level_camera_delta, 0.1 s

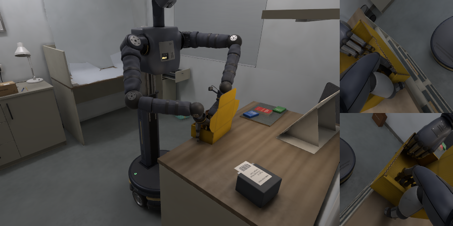R 170 604 970, 0 100 -4, 57 3 82, 70, tips 15 5 124, 21 89 125, 3 90 125, -13 90 122, -27 90 109. L 272 602 1131, 18 97 15, 74 -23 63, 3, tips 18 -33 124, 22 -52 123, 5 -51 122, -12 -49 119, -27 -54 109. Base. Camera 1442, 0 43 90, 100 1 0

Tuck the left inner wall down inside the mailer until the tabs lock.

R498496498497500505489t500506500i500495500m500495500r500495500l500496500 L502505501501502500497t501467485i497511495m500503499r500499500l500500500 B500500500
